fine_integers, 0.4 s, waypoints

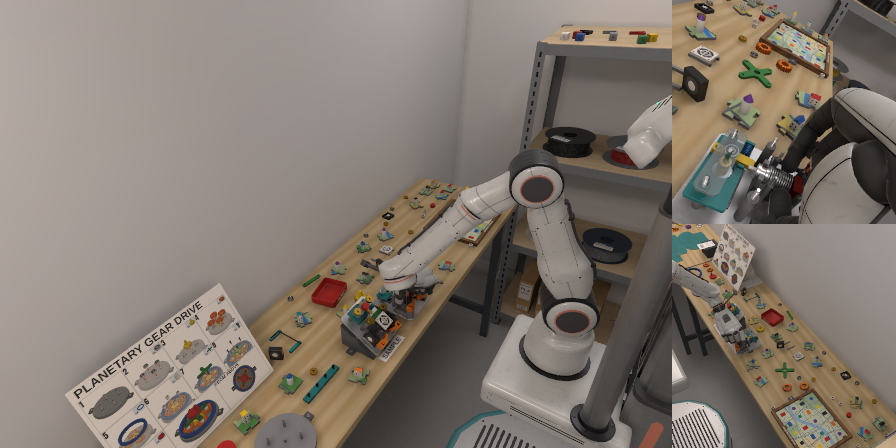R 506 -12 44, 17 -11 -98, -4 -99 11, 10, tips 24 44 154, 25 87 156, 9 64 89, -15 61 79, -31 59 72. Base. Camera 3 916 1004, 54 -65 -54, -80 -60 -8
50559,-1232,4369,30170,-502,2645,1041,2428,4381,15438,2519,8712,15633,923,6391,8940,-1464,6096,7934,-3123,5939,7184,0,0,0

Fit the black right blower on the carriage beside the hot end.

50514,-1204,5649,30172,-500,2644,947,2428,4485,15438,2519,8668,15690,925,6331,8970,-1341,6096,8033,-3159,5939,7281,0,-3,0
